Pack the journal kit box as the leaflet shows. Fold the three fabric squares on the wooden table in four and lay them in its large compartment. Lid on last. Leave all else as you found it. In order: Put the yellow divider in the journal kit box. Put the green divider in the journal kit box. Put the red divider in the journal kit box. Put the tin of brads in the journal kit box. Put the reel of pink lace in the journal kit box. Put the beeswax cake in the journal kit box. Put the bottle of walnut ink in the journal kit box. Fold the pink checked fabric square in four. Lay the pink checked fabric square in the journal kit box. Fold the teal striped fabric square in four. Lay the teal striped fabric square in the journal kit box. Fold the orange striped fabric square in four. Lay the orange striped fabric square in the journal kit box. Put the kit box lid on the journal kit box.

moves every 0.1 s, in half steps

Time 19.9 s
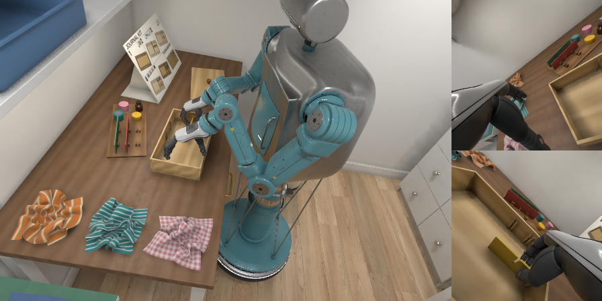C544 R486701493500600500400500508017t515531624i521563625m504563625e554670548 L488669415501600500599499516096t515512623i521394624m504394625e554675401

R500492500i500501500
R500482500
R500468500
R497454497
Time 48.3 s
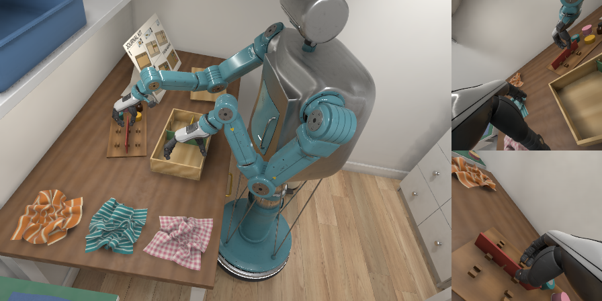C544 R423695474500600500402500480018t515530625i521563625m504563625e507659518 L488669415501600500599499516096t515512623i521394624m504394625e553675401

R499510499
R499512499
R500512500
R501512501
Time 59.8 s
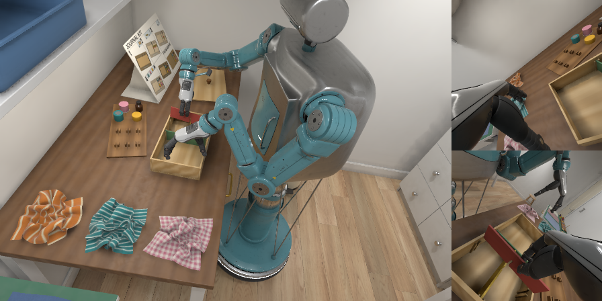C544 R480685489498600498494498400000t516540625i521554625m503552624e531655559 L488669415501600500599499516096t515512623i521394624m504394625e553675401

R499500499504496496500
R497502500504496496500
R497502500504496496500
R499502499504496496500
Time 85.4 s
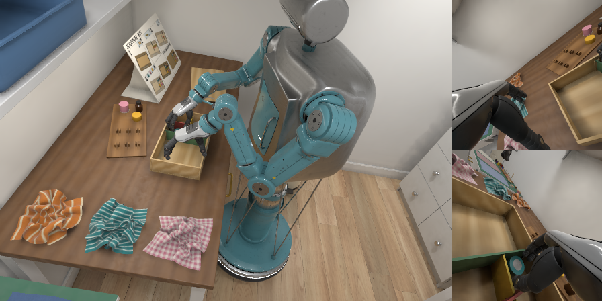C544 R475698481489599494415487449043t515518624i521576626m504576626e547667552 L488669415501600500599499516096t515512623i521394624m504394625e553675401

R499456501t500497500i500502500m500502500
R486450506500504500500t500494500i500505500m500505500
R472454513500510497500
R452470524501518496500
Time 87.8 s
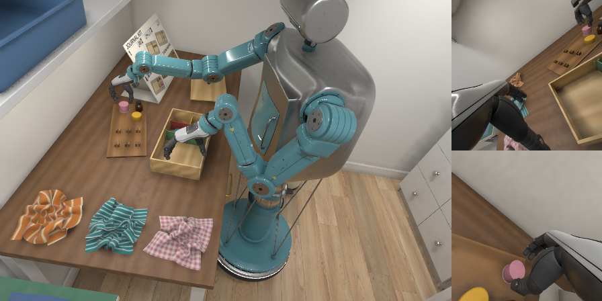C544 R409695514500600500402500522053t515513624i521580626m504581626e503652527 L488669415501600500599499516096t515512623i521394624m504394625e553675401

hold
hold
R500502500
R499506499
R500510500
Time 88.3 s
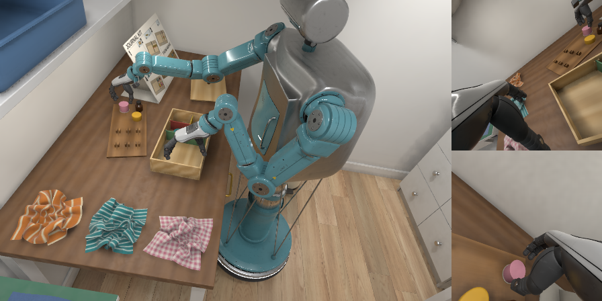C544 R408696514500600500402500522053t515513624i521580626m504581626e503652527 L488669415501600500599499516096t515512623i521394624m504394625e553675401

R500510500
R500512500
R500512500
R500512500
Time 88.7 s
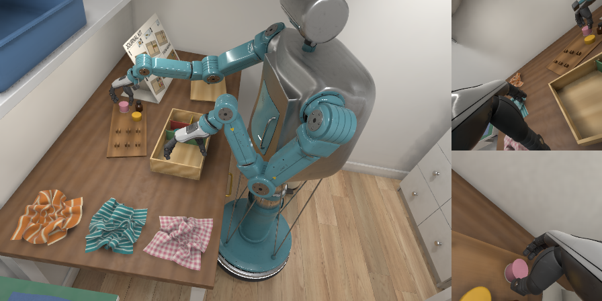C544 R408699514500600500402500522053t515513624i521580626m504581626e503653526 L488669415501600500599499516096t515512623i521394624m504394625e553675401

R500512500
R500510500
R500510500
R500512500
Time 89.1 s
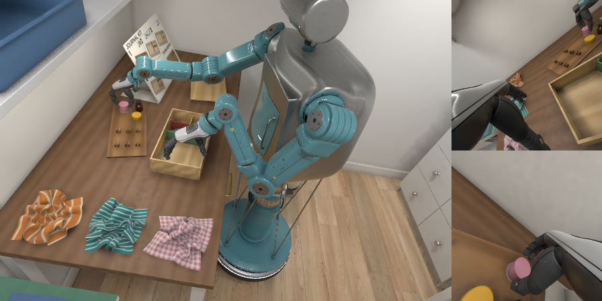C544 R408701514500600500402500522053t515513624i521580626m504581626e503653526 L488669415501600500599499516096t515512623i521394624m504394625e553675401

R500510500
R500506500
hold
hold
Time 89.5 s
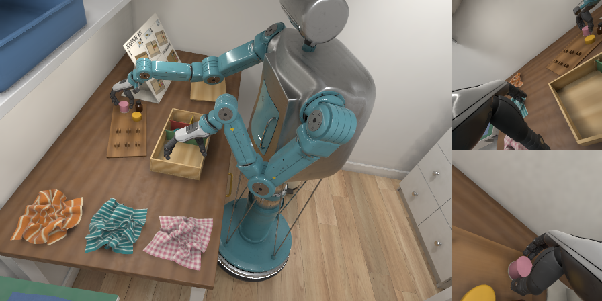C544 R408702514500600500402500522053t515513624i521580626m504581626e503653525 L488669415501600500599499516096t515512623i521394624m504394625e553675401

hold
Rt501506500i500496500m500495500
Rt501512500i500490500m500490500
Rt500513500i500488500m500488500
Rt500503500i500498500m500499500
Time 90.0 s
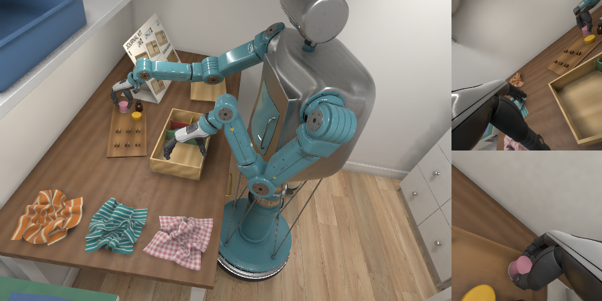C544 R408702514500600500402500522035t515522625i521571626m504572626e503653525 L488669415501600500599499516096t515512623i521394624m504394625e553675401

Rt500506499i500497499m500499499
Rt501508498i500496499m500499499
Rm500497499
Rt501508499i499494499m500496499
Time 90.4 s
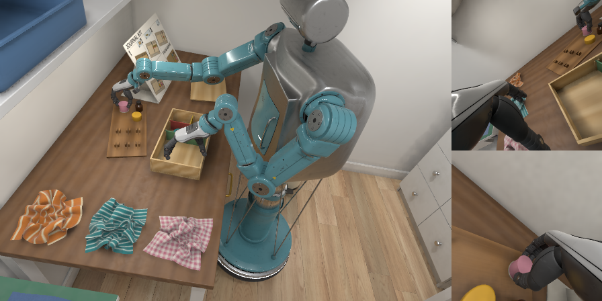C544 R408702514500600500402500522033t515524624i521572625m504573625e503653525 L488669415501600500599499516096t515512623i521394624m504394625e553675401

hold
Rm500496499
Ri500494499
hold
hold
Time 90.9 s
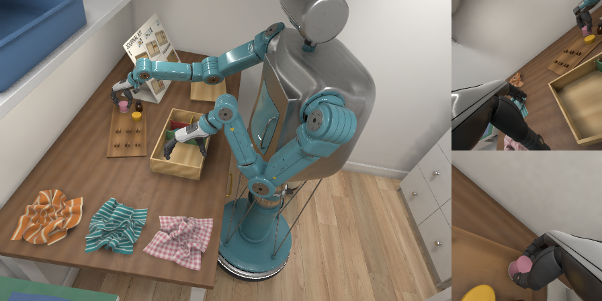C544 R408702514500600500402500522033t516523624i521571625m504572625e503653525 L488669415501600500599499516096t515512623i521394624m504394625e553675401

R500496500 L500496500
R500482500e500484494 L500484500e500484497
R500464500e502466486 L500468500e502466491
R500450500e503454481 L503454500e499454486
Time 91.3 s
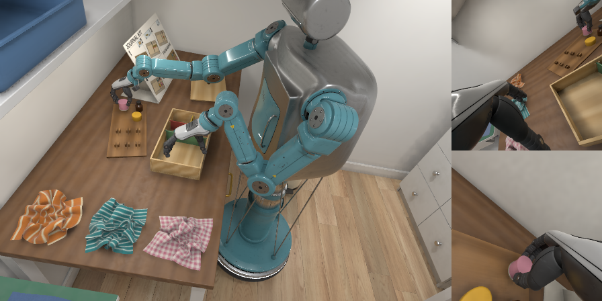C544 R408698514500600500402500522033t516523624i521571625m504572625e504650524 L488665415501600500599499516096t515512623i521394624m504394625e553672400

R503448500e503452484 L503448500e494452492
R500452500e502452486 L500450500e497452494
R500460500e502450486 L497456500e498452485
R500470500e501450484 L499468499e503456473
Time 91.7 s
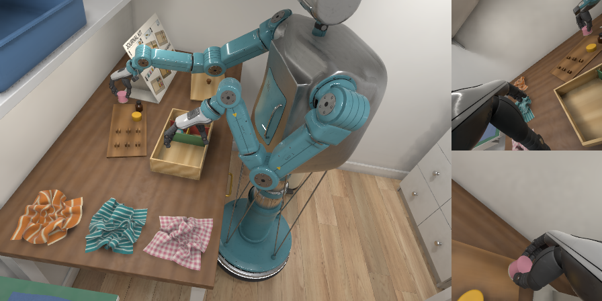C544 R408688514500600500402500522033t516523624i521571625m504572625e504639521 L488654415501600500599499516096t515512623i521394624m504394625e552661398

Re501468484 Le507474480
R500498500
hold
hold
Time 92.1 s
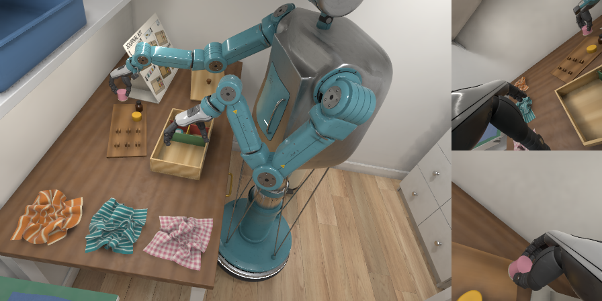C544 R408686514500600500402500522033t516523624i521571625m504572625e504635519 L488653415502600500599498516096t515512623i521394624m504394625e553658395

hold
R507496498
R517496496
R532492494
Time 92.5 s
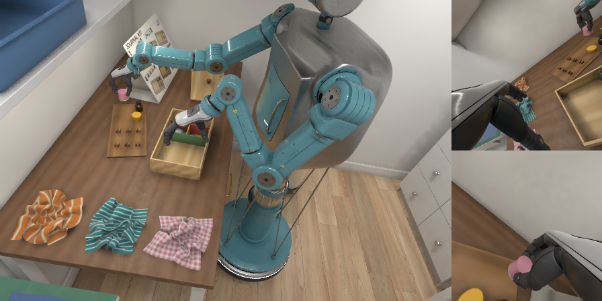C544 R410686513500600500402500522033t516523624i521571625m504572625e506637520 L488653415502600500599499516096t515512623i521394624m504394625e553658396

R546490491
R563490487500502500500t500508498
R576492485500504500500
R586496483500508500500
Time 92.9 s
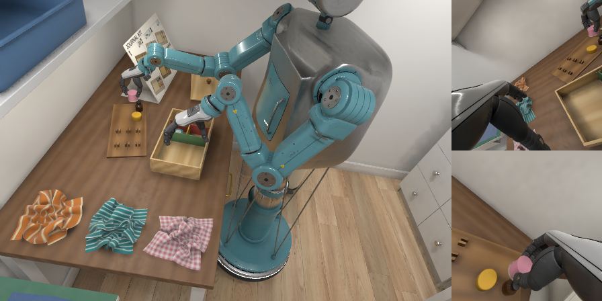C544 R423684511499600500403499523033t515524624i521571625m504572625e517647523 L488652415502600500599499516096t515512623i521394624m504394625e553658396

R588498480500510500500
R590500479500510500500
R590502479500508500500
R590502479500508500500
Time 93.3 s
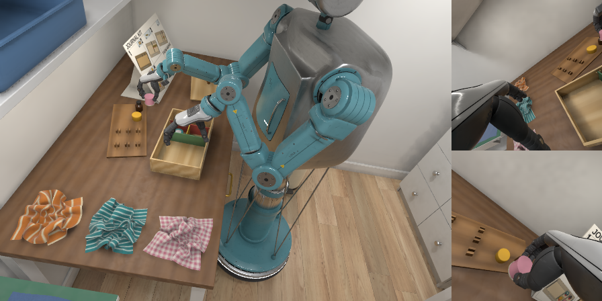C544 R442683506498600500404498529033t515523624i521571625m504572625e532656524 L488652415502600500599498516096t515512623i521394624m504394625e553658396

R590500479501510499500
R590500479501510499500
R590502479500510500500
R590502479500510500500e565514505
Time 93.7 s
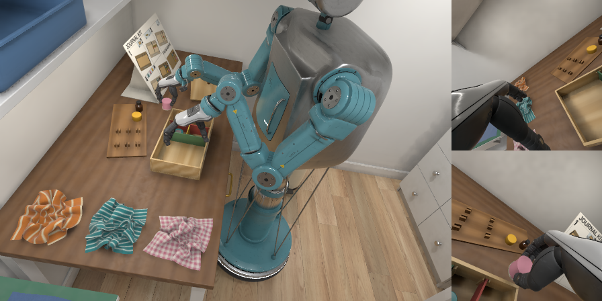C544 R461683502497600501407497536033t515523624i521571625m504572625e547661523 L488652415502600500599499516096t515512623i521394624m504394625e553658396

R588502477501510501500e556506518
R587502479501508501500e556504516
R588502480500508500500e562504503
R590500479501510499500e566502495
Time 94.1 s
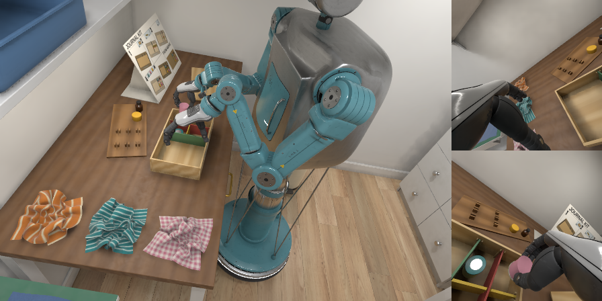C544 R480683498496600501410496542033t515523624i521571625m504572625e560663526 L488653415502600500599498516096t515512623i521394624m504394625e553658396

R587502479501510499500e566500492
R573514482500508500500e562498497
R555530487500506500500
R531542493
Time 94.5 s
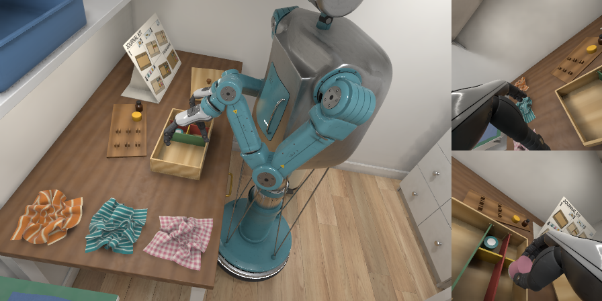C544 R495686494495600502412495548033t515523624i521571625m504572625e574662525 L488653415502600500599499516096t515512623i521394624m504394625e553658396

R511546497
R503538500
R500524500
R500510500
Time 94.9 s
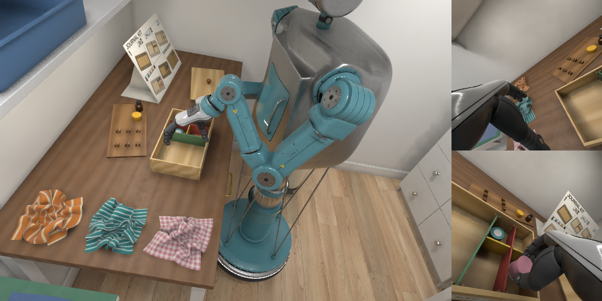C544 R497694493496600502412495548033t515523624i521571625m504572625e577661526 L488652415501600500599499516096t515512623i521394624m504394625e553658396

hold
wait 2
R500502500
R500504500
R500506500
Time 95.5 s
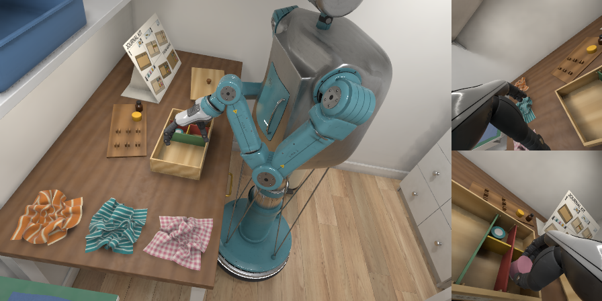C544 R497695493496600502412495548033t515523624i521571625m504572625e577661526 L488652415501600500599499516096t515512623i521394624m504394625e553658396

R499508501
R499508501
R500508500
R500508500
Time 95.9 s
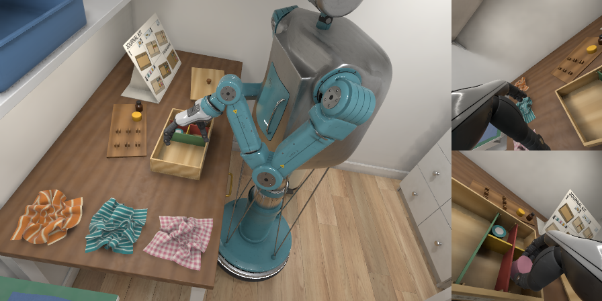C544 R497697494496600502412495548033t515523624i521571625m504572625e577661526 L488652415501600500599499516096t515512623i521394624m504394625e553658396

R500510500
R500510500
R500508500
R500508500501500501500
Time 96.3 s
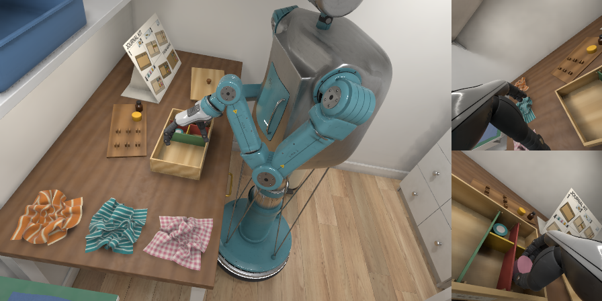C544 R497698494496600502412495548033t515523624i521571625m504572625e578661526 L488652415501600500599499516096t515512623i521394624m504394625e553658396

R500508500
R499508499
R499508499
R500506500
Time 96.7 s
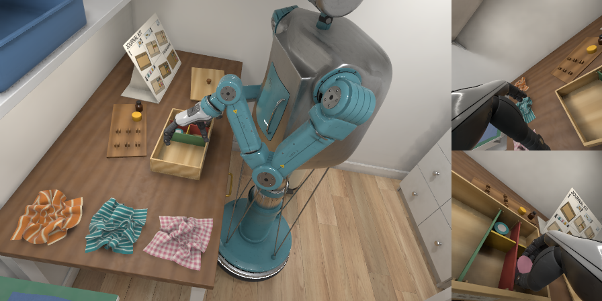C544 R496700493495600503412494548033t515523624i521571625m504572625e578661526 L488652415501600500599499516096t515512623i521394624m504394625e553658396

R500506500
hold
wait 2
R500500500
R500502500
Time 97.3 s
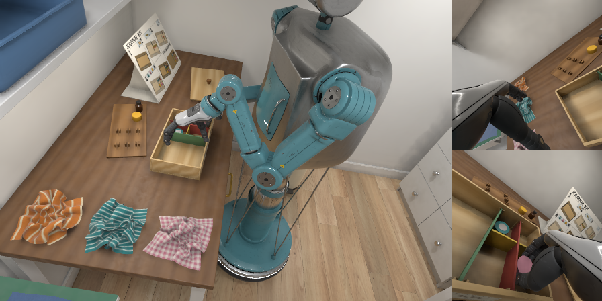C544 R496701493495600503412494548033t515523624i521571625m504572625e578661526 L488652415501600500599499516096t515512623i521394624m504394625e553658396

R500504500
R500504500
hold
hold
hold
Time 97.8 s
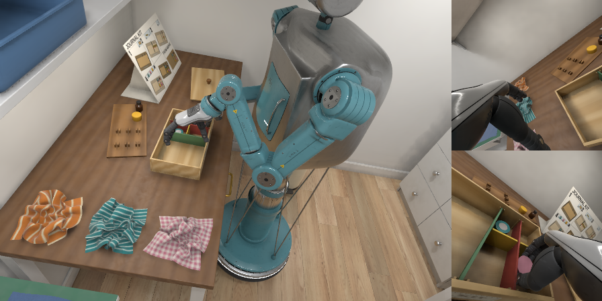C544 R496702493495600503412494548033t515523624i521571625m504572625e578661526 L488652415501600500599499516096t515512623i521394624m504394625e553658396

Rt500504500i500497500m500499500
Rt500499500i500499500m500499500
Ri500501500m500501500
Rt500499500i500502500m500502500
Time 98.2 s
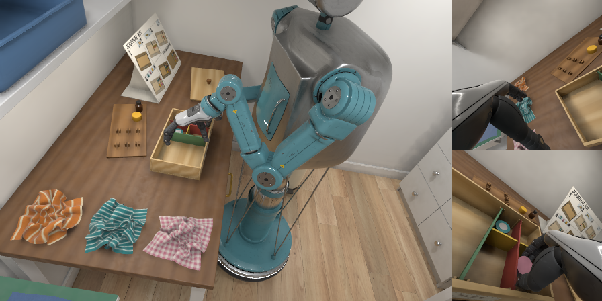C544 R496702493495600503412494548036t515521624i521572626m504573625e578661526 L488652415501600500599499516096t515512623i521394624m504394625e553658396

Rt500499500i500503500m500503500
Rt500498500i500503500m500503500
Rm500504500
hold
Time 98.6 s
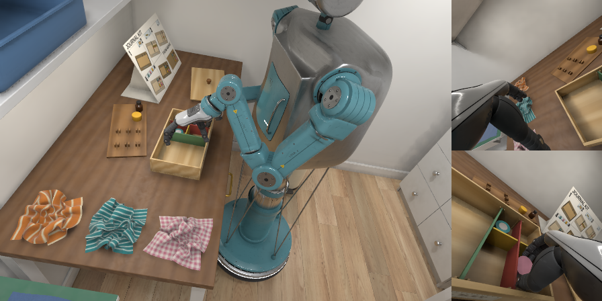C544 R497702493495600503412494548038t515521624i521574626m504574625e578661526 L488652415501600500599499516096t515512623i521394624m504394625e553658396

Rt500498500m500504500
Rm500504500
Rt500497500i500502500
Rm500505501
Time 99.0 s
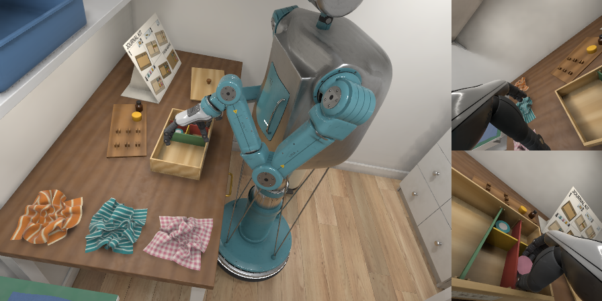C544 R497702493495600503413494548038t515521624i521575626m504574625e578661526 L488652415501600500599499516096t515512623i521394624m504394625e553658396

Rt500496500
hold
hold
R500496500t500495500m500505501
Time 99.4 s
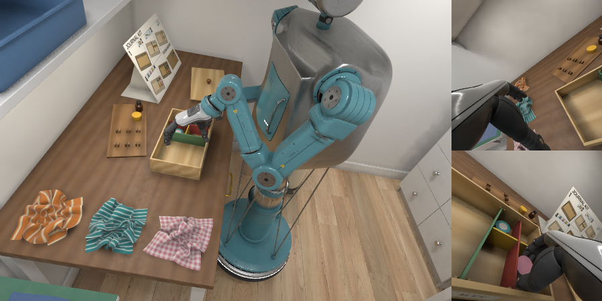C544 R497702493495600503413494548039t515521624i521575626m504575625e578661526 L488652415501600500599499516096t515512623i521394624m504394625e553658396

R500490500t501494500
R500478500i500502499m500505500e494500503
R499466501i500500499e492500503
R499454501t499500500i500499500m500499500e489502498
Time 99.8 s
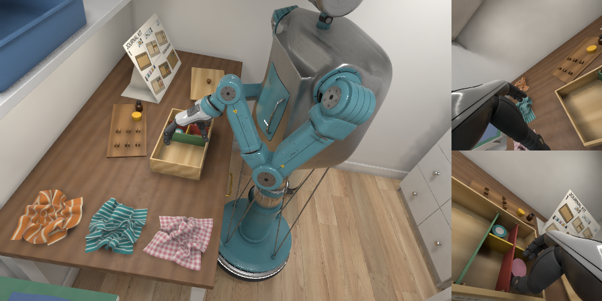C544 R496696494495600503412494548047t516516624i521576625m504580625e577661526 L488652415501600500599499516096t515512623i521394624m504394625e553658396

R493450502t499497500i500504501m500501500e483504492
R472458501499498499500i500505501e466508490
R451470504499496499500t500497500e449508491
R430484506500492497500m500501500e435506495
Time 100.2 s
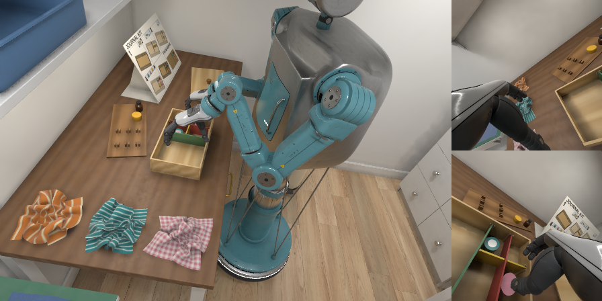C544 R489688494496600502411495546052t515513624i521581626m504581625e570662525 L488652415501600500599499516096t515512623i521394624m504394625e553658396

R414496509500490497500e428502497
R408500509499490499500e425500497
R410500507499492499500e426496498 L500500500
R410500507500492500500
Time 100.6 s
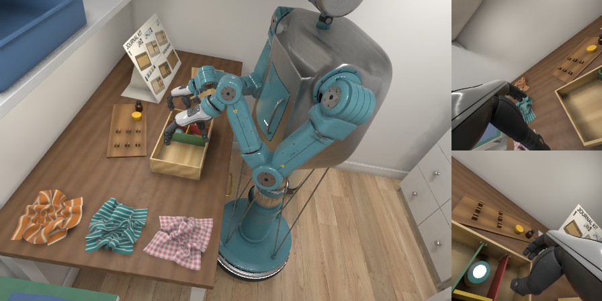C544 R470688496498600501408497540053t515513624i521581626m504581625e554662524 L488652415501600500599499516096t515512623i521394624m504394625e553658396

R408502509500490500500
R410502510499490499500
R410502510499490499500
R411502509499490499500
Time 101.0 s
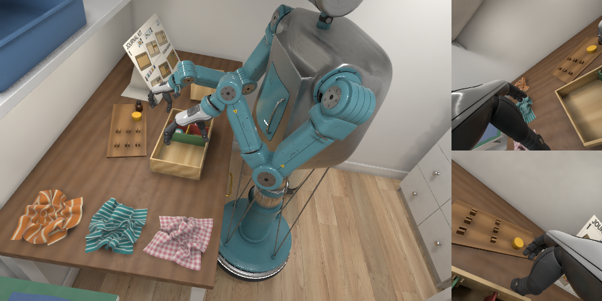C544 R450688498499600501406499533053t515513624i521581626m504581625e539659523 L488652415501600500599499516096t515512623i521394624m504394625e553658396

R411502509497490500500
R414506509497492500500
R421514510500492500500
R437526507
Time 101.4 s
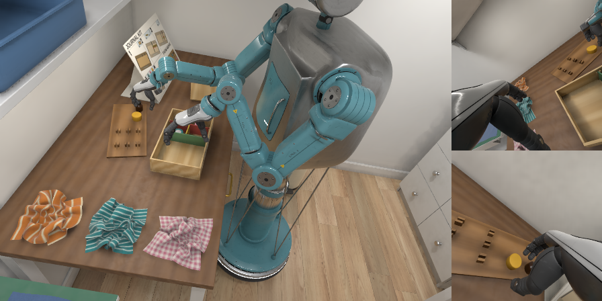C544 R433690500501600500404501527053t515513624i521581626m504581625e525653521 L488652415501600500599499516096t515512623i521394624m504394625e553658396

R452534508
R468536506
R478532504
R485524502
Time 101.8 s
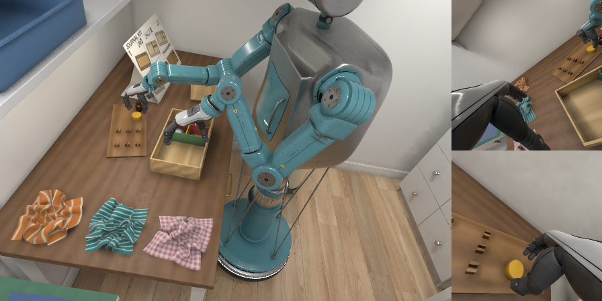C544 R426697501500600500404500527053t515513624i521581626m504581625e519649518 L488652415501600500599499516096t515512623i521394624m504394625e553658396

R490516502
hold
hold
hold
R500502500
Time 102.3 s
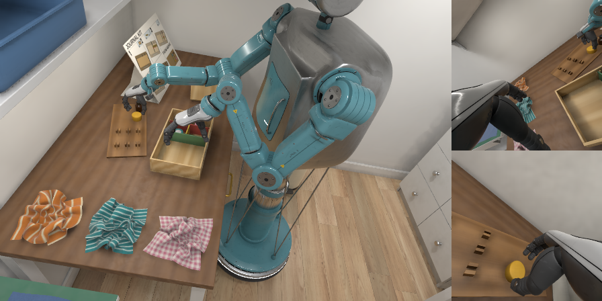C544 R425699501500600500404500527053t515513624i521581626m504581625e518649518 L488652415501600500599499516096t515512623i521394624m504394625e553658396

R500504500
R500506500
R500508500
R500510500
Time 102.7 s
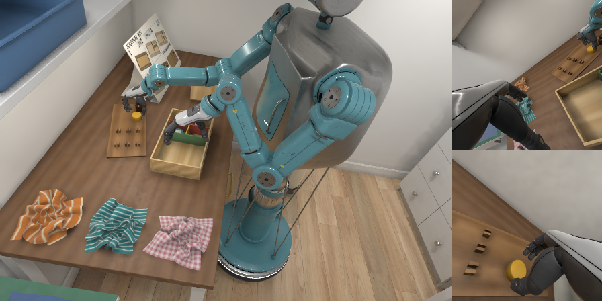C544 R425700501500600500404500527053t515513624i521581626m504581625e518649518 L488652415501600500599499516096t515512623i521394624m504394625e553658396

R500512500
R500512500
R500512500
R500510500
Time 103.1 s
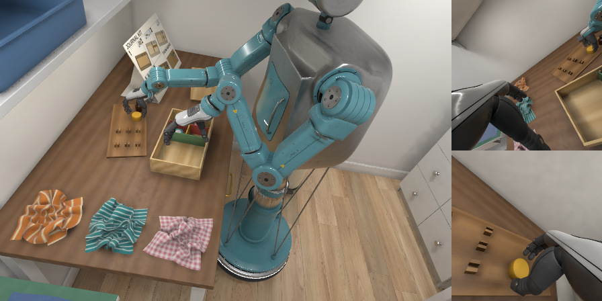C544 R425703501500600500404500527053t515513624i521581626m504581625e518649517 L488652415501600500599499516096t515512623i521394624m504394625e553658396

R500510500
R501512499
R501510499
hold
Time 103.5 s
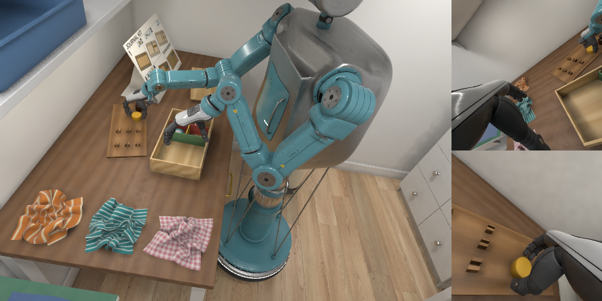C544 R425705501500600500404500527053t515513624i521581626m504581625e518649517 L488652415501600500599499516096t515512623i521394624m504394625e553658396

R500502500
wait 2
Rt500502501i500498500m500498500
Rt500508501i500493500m500492500
Rt500512500i500488500m500488500
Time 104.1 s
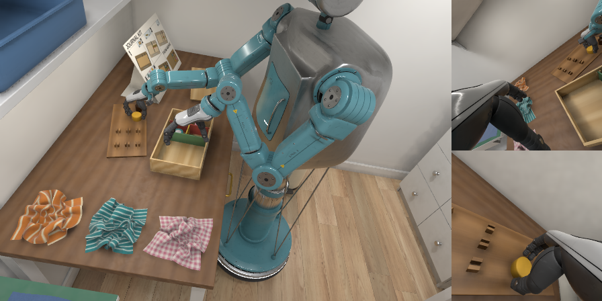C544 R425705501500600500404500527048t515515625i521579626m504578625e519649517 L488652415501600500599499516096t515512623i521394624m504394625e553658396

Rt500503499i500498499m500499499
Rt500500499i500498500m500499500
Rt500502499i500497499m500498499
Rt500507499i500493499m500495499
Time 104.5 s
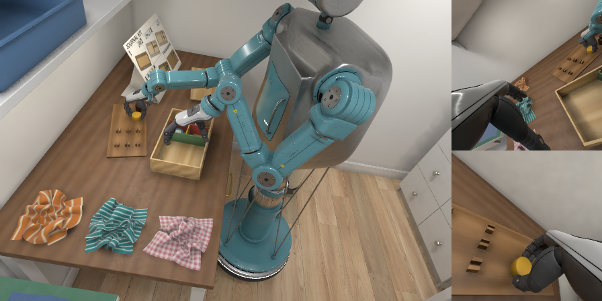C544 R425705501500600500404500527038t515520624i521573625m504573625e518649517 L488652415501600500599499516096t515512623i521394624m504394625e553658396

Rt500510499i500492499m500495499
hold
Rt501509499
Ri499494499
Rt501506499i499496499m500498500
